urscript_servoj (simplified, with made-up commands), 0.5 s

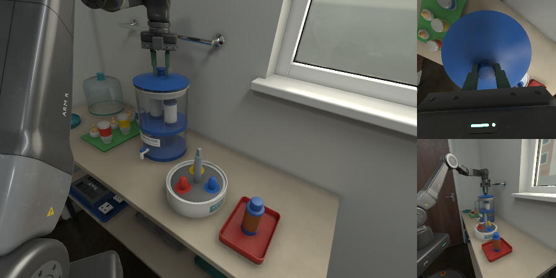R joints -68 48 40 0 92 -2, 368 578 1077, 0 0 -100, 94 -35 0, 31. Torso joints 435. Base. Camera 230 -166 1297, 35 76 -55, 93 -37 8
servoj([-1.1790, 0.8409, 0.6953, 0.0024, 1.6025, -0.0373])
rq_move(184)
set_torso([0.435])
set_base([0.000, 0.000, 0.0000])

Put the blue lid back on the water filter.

servoj([-1.1791, 0.8437, 0.7109, -0.0002, 1.5854, -0.0377])
rq_move(91)
